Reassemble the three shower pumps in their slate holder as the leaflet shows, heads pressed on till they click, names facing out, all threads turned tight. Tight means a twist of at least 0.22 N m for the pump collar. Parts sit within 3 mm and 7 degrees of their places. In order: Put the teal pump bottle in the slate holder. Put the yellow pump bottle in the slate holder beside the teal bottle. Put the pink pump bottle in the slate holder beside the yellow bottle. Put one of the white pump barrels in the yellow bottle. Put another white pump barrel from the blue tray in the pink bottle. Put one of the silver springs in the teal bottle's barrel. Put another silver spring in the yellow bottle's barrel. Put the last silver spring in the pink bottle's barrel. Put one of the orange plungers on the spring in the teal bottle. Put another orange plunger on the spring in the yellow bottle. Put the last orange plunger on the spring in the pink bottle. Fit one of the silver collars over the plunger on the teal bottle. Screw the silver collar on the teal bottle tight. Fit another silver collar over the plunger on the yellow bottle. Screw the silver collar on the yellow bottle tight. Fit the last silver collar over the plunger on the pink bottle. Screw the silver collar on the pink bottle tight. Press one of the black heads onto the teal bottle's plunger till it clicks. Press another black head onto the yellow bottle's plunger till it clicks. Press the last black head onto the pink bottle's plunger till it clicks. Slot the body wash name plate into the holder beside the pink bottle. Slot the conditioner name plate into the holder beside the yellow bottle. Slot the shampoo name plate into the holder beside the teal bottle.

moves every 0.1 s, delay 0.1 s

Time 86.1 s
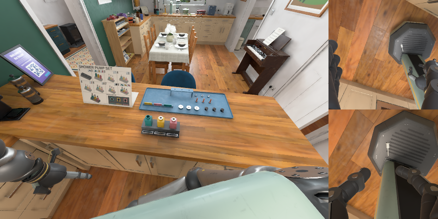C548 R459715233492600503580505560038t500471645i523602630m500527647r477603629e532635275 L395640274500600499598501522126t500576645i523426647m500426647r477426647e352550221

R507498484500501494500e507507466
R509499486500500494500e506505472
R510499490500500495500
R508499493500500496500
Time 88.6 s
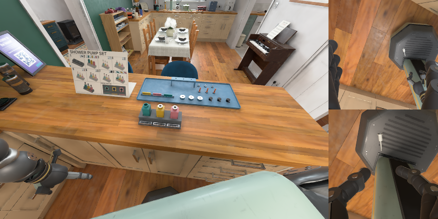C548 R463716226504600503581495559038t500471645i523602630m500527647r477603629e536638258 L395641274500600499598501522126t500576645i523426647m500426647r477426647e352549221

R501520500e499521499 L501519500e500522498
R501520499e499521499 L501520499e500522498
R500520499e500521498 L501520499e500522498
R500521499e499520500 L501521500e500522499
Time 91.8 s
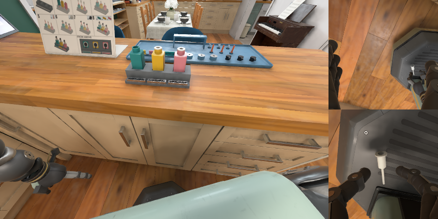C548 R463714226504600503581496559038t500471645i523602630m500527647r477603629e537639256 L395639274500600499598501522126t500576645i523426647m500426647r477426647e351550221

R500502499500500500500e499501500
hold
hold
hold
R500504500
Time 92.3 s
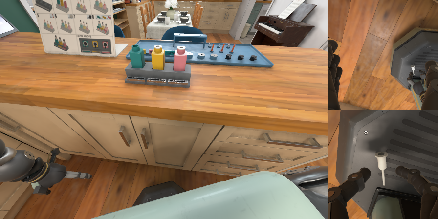C548 R463715226504600503581496559038t500471645i523602630m500527647r477603629e536639256 L395639274500600499598501522126t500576645i523426647m500426647r477426647e351550221

R500510501499500501500
R499518501
R499524501499500502500e494497514
R499523501e497498509
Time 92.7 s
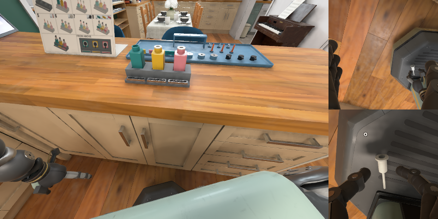C548 R463719226503600502581496559038t500471645i523602630m500527647r477603629e535638260 L395639274500600499598501522126t500576645i523426647m500426647r477426647e351550221

R501520502e500500503
R500511500e503501498
Re507502495
R501500500t500502500m500498500
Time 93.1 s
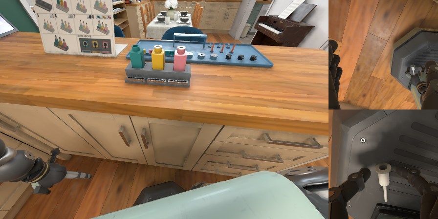C548 R462727226502600501581498559038t500471645i523602630m500527647r477603629e535638261 L395640274500600499598501522126t500576645i523426647m500426647r477426647e351550221

R501504500t500506500m500495500
R500507500t500509500m500491500
R500505500t500511500m500489500
Rt500502499m500497499
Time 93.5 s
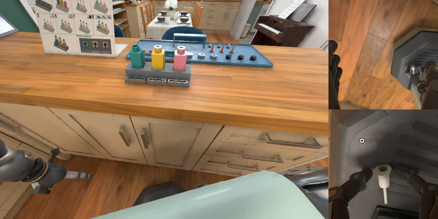C548 R463729226502600501581498559029t500476645i523602630m500523647r477603629e535638261 L395640274500600499598501522126t500576645i523426647m500426647r477426647e351550221

R501500500t500505498i500499501m500493497r500498502
Rt500507497i500495504m500489496r500494505
Ri500492506m500490497r500494505
Rr500494505
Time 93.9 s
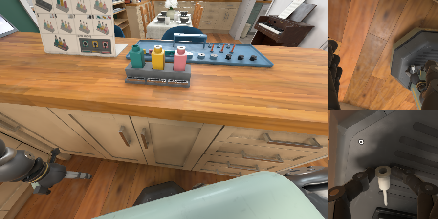C548 R463730227502600501581498559021t500480645i523601631m500518646r477601631e535638261 L395640274500600499598501522126t500576645i523426647m500426647r477426647e351550221

Ri500494505r500494505
Ri500493504r500494505
R500499499i500493504r500494504
R500495499i500493504r500496503
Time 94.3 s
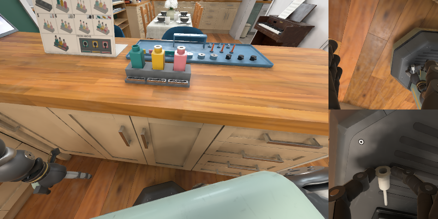C548 R463730227502600501581498559020t500480645i523592638m500518646r477593637e535638261 L395640274500600499598501522126t500576645i523426647m500426647r477426647e351550221

R500490500i500493504r500497502
R501486506i500493504r500497502e504500504
R502484513i500493504r500499501e503500508
R502485521e503499511
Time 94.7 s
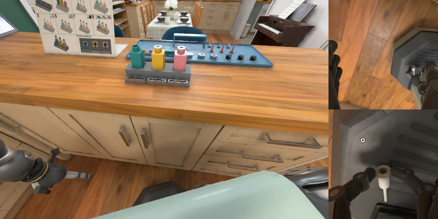C548 R463726227501600501581498559020t500480645i523583643m500518646r477589640e536639261 L395640274500600499598501522126t500576645i523426647m500426647r477426647e351550221

R502488526500500500500e502499513
R502491524e502499511
R502494517
R501496509
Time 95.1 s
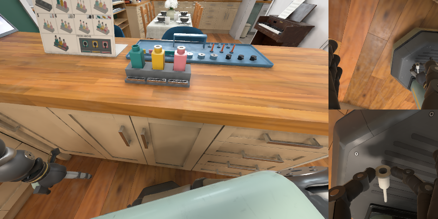C548 R463720237501600501581499559020t500480645i523579645m500518646r477588641e537638266 L395640274500600499598501522126t500576645i523426647m500426647r477426647e351550221

hold
hold
hold
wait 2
R500498500 L501498500
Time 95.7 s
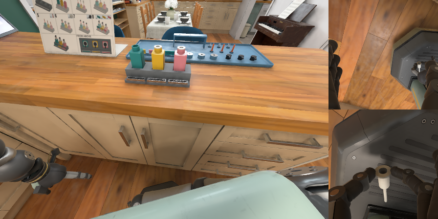C548 R463720239501600501581498559020t500480645i523579645m500518646r477588641e538638267 L395640274500600499598501522126t500576645i523426647m500426647r477426647e351550221

R500495500e500495500 L501495500e500497499
R501492500e500491501 L501491499e500493498
R501489499e499488501 L501488499e500488499
R501486500e499486500 L501485500e500486499
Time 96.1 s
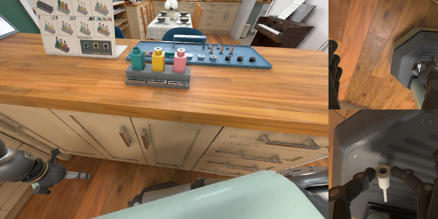C548 R464720239501600501581498559020t500480645i523579645m500518646r477587641e538639266 L395639274500600499598501522126t500576645i523426647m500426647r477426647e351551221

R500482500e499482500 L501482500e500483499
R500480500e500480500 L501480499e500480499
R500477499e500479499 L501476500e500479499
R501474499e501479497 L501473500e500479498
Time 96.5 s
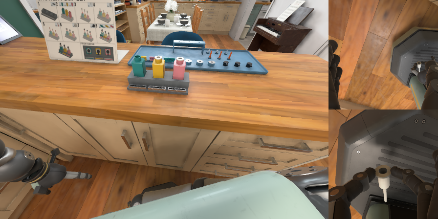C548 R463719239501600501581498559020t500480645i523579645m500518646r477587641e538639266 L395639274500600499598501522126t500576645i523426647m500426647r477426647e352552221

R501474500e501479497 L501474499e500479498
R501477500e500479499 L501476499e500479499
R500477500e499479499 L501477500e500479499
R500478500e499479500 L500478500e500479499
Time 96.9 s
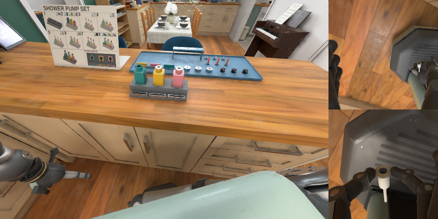C548 R464718239501600501581498559020t500480645i523579645m500518646r477587641e538640266 L395638274500600499598500522126t500576645i523426647m500426647r477426647e351552220

R500478499e499479500 L500478500e500479499
R501480500e499479501 L501480499e500480499
R500480500e499479500 L501479499e500480499
R500479500e500479499 L501478499e500479499
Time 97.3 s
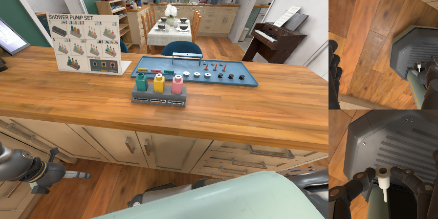C548 R464718239501600501581498559020t500480645i523579645m500518646r477587641e538640266 L395638274500600499598501522126t500576645i523426647m500426647r477426647e352552220

R501479499e499479500 L501479499e500479499
R501478499e499479500 L501478500e500480499
R500478500e499479500 L501478500e500480499
R500479500e499479500 L501479499e500480499
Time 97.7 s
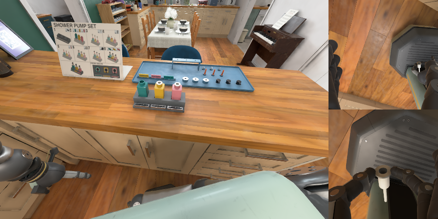C548 R463718239501600501581498559020t500480645i523579645m500518646r477587641e538640265 L395638274500600499598501522126t500576645i523426647m500426647r477426647e352552220

R501479500e500479500 L501478500e500479499
R501479499e500479500 L501478499e500479499
R501479499e499479500 L501479499e500479499
R501480500e499479501 L502480499e500480499
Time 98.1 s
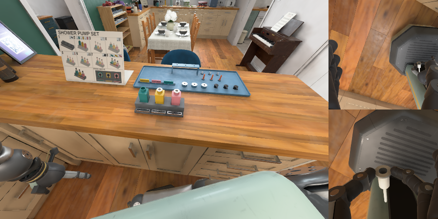C548 R464718239501600501581498559020t500480645i523579645m500518646r477587641e538640265 L395638274500600499598501522126t500576645i523426647m500426647r477426647e352552220

R500478500e499479500 L501477500e500480499
R501478500e499479499 L501477500e500480499
R500479499e499479500 L501479500e500480499
R501479499e500479499 L501479499e500479499
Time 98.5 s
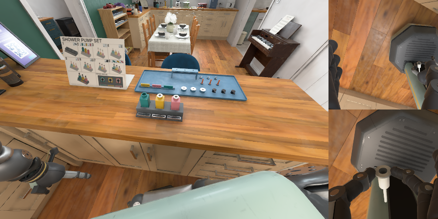C548 R464718239501600501581498559020t500480645i523579645m500518646r477587641e538640265 L395638274500600499598500522126t500576645i523426647m500426647r477426647e352552220

R501478500e499479500 L501478499e500479499
R501478500e499479500 L502477499e500480499
R500480500e499479500 L502479499e500480499
R500479499e499479500 L501479500e500479499
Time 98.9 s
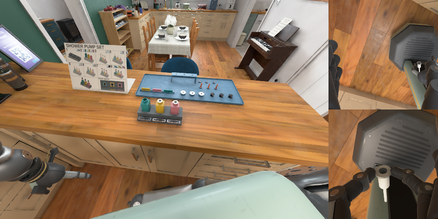C548 R463718239501600501581498559020t500480645i523579645m500518646r477587641e538640266 L395638274500600499598501522126t500576645i523426647m500426647r477426647e352552220

R501478499e499479500 L501478500e500479499
R501478500e500479500 L501478499e500480499
R501479500e500479500 L501479499e500480499
R501478499e499479499 L501477500e500479499
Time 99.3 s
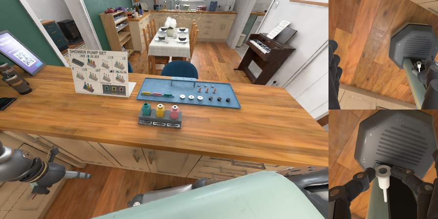C548 R464718239501600501581498559020t500480645i523579645m500518646r477587641e539640265 L395638274500600499598501522126t500576645i523426647m500426647r477426647e352552220

R501479499e499479500 L501478500e500480499
R501479499e499479501 L501479499e500479499
R501479500e499479500 L501478499e500479498
R500479500e499479499 L501477500e500480499
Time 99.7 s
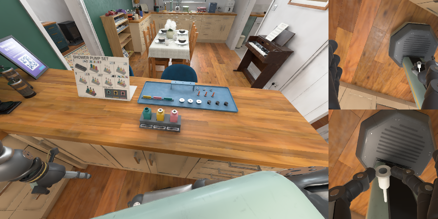C548 R464718239501600501581498559020t500480645i523579645m500518646r477587641e539640266 L395638274500600499598501522126t500576645i523426647m500426647r477426647e352552220

R501478499e499479499 L502478499e500480499
R501479499e499479500 L502480499e500480499
R501480500e499479501 L501480500e500480499
R501483500e498479503 L501482499e500480499
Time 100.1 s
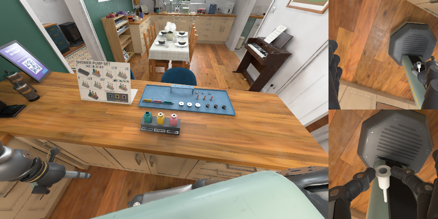C548 R464718239501600501581498559020t500480645i523579645m500518646r477587641e539640265 L395638274500600499598500522126t500576645i523426647m500426647r477426647e352552220

R501486500e497479504 L501485499e500481500
R500489499e498485502 L502488499e500486500
R501492499e499492500 L502492499e500492499
Re500497499 L501495499e500497498
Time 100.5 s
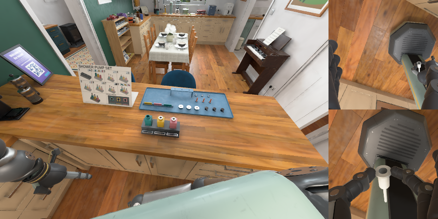C548 R464720239501600501581498559020t500480645i523579645m500518646r477587641e538638267 L395640274500600499598501522126t500576645i523426647m500426647r477426647e352551221

hold
R501499500
hold
L502498500
hold
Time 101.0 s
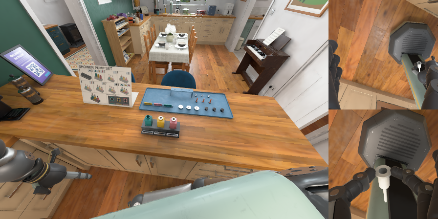C548 R464720239501600501581498559020t500480645i523579645m500518646r477587641e538638267 L395640274500600499598501522126t500576645i523426647m500426647r477426647e352550221

R503499501
R506499505
R511499513
R517499521501500500500
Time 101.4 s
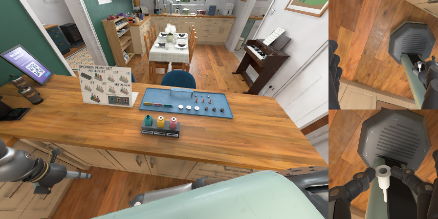C548 R465720240501600501581498559020t500480645i523579645m500518646r477587641e539638267 L395640274500600499598501522126t500576645i523426647m500426647r477426647e352550221

R525500529501500499500
R530499537
R531499538501500499500
R527500533
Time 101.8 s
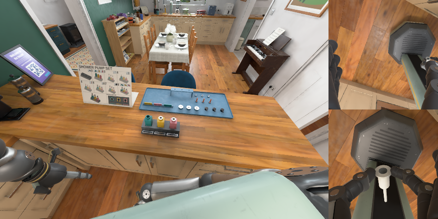C548 R474720253502600502581497559020t500480645i523579645m500518646r477587641e549638272 L395640274500600499598501522126t500576645i523426647m500426647r477426647e352550221

R521500525e518498507
R514500516500500499500e512499502
R508500507
hold
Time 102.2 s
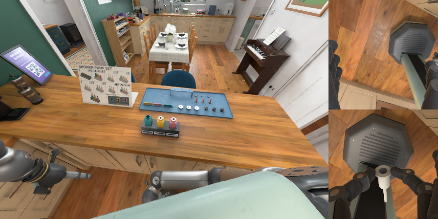C548 R483720264503600502581496559020t500480645i523579645m500518646r477587641e557637276 L395639274500600499598501522126t500576645i523426647m500426647r477426647e351550220

hold
R501499500
hold
hold
Re496498507
